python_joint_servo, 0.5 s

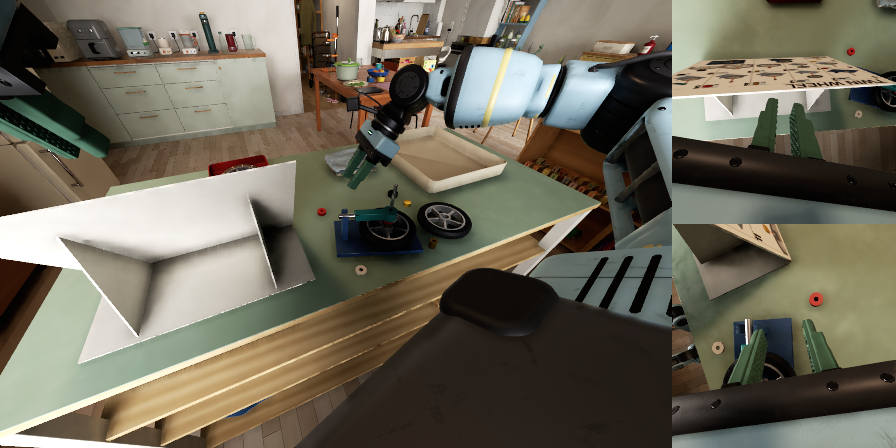R joints -19 116 48 93 131 -62 129, 553 -349 146, 21 49 -84, 91 -41 -1, 40. L joints 154 25 -83 99 -81 84 50, 506 25 343, 46 -25 -85, -48 -87 0, 15. Torso joints 343. Base. Camera 202 -49 429, 59 -43 -68, -59 -81 0
right.servo_j([-0.328, 2.021, 0.839, 1.631, 2.289, -1.084, 2.253])
right.gripper.move(0.040)
left.servo_j([2.694, 0.428, -1.451, 1.728, -1.412, 1.462, 0.870])
left.gripper.move(0.015)
torso.move(0.343)
base.move(0.000, 0.000, 0.000)

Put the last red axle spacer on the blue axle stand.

right.servo_j([-0.665, 2.282, 0.926, 1.290, 2.463, -1.026, 1.928])
left.servo_j([2.694, 0.428, -1.450, 1.729, -1.412, 1.462, 0.871])
